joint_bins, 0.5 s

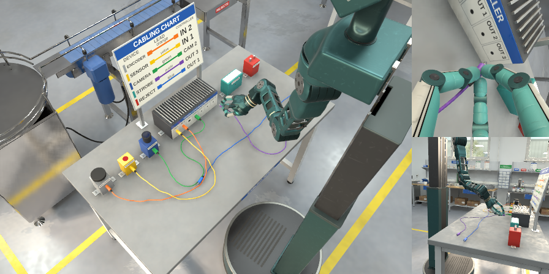R joints 44 10 74 43 -90 0, 489 -187 79, 78 -2 -63, 28 -88 38, 4, tips 0 -9 149, 9 5 154, -10 6 151. Torso joints 830. Base. Camera -76 696 1311, 35 -46 -82, -80 -61 0

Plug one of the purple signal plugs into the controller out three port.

119 141 95 134 161 128 28 128 128 128 128 128 128 128 128 128 128 128 128 128
